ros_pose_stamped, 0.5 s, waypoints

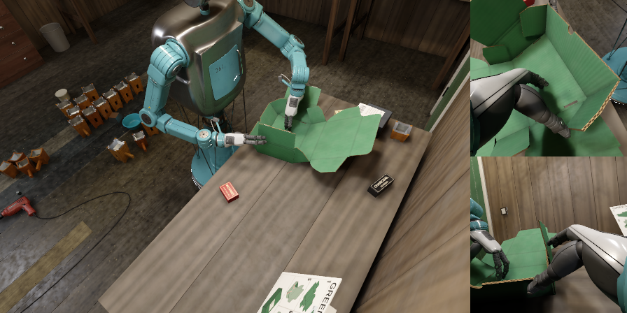R 392 -142 886, 46 79 -41, 83 -23 50, 96, tips 15 -10 124, 21 96 127, 4 104 126. L 426 90 840, -16 33 -93, -31 88 37, 96, tips 16 11 124, 21 -106 124, 4 -112 124. Base. Camera 876 -799 1804, -43 45 -79, 79 60 -9
right_pose: {position: {x: 0.3923, y: -0.1422, z: 0.8861}, orientation: {x: -0.576, y: -0.610, z: -0.530, w: 0.125}}
right_gripper: {position: 0.0956}
right_thumb: {thumb_x: 0.0151, thumb_y: -0.0104, thumb_z: 0.1236}
right_index: {index_x: 0.0210, index_y: 0.0963, index_z: 0.1269}
right_middle: {middle_x: 0.0041, middle_y: 0.1041, middle_z: 0.1256}
left_pose: {position: {x: 0.4258, y: 0.0899, z: 0.8402}, orientation: {x: 0.171, y: -0.967, z: -0.181, w: 0.052}}
left_gripper: {position: 0.0960}
left_thumb: {thumb_x: 0.0163, thumb_y: 0.0106, thumb_z: 0.1236}
left_index: {index_x: 0.0215, index_y: -0.1061, index_z: 0.1237}
left_middle: {middle_x: 0.0039, middle_y: -0.1117, middle_z: 0.1243}
base: {forward: 0.0000, left: 0.0000, turn_left: 0.000}

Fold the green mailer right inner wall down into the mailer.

right_pose: {position: {x: 0.4178, y: -0.1295, z: 0.9052}, orientation: {x: -0.521, y: -0.666, z: -0.528, w: 0.079}}
right_gripper: {position: 0.0772}
right_thumb: {thumb_x: 0.0149, thumb_y: -0.0009, thumb_z: 0.1260}
right_index: {index_x: 0.0206, index_y: 0.0959, index_z: 0.1271}
right_middle: {middle_x: 0.0041, middle_y: 0.1014, middle_z: 0.1256}
left_pose: {position: {x: 0.4226, y: 0.0904, z: 0.8311}, orientation: {x: 0.173, y: -0.965, z: -0.190, w: 0.060}}
left_thumb: {thumb_x: 0.0237, thumb_y: 0.0046, thumb_z: 0.1251}
left_index: {index_x: 0.0215, index_y: -0.1056, index_z: 0.1238}
left_middle: {middle_x: 0.0042, middle_y: -0.1171, middle_z: 0.1233}
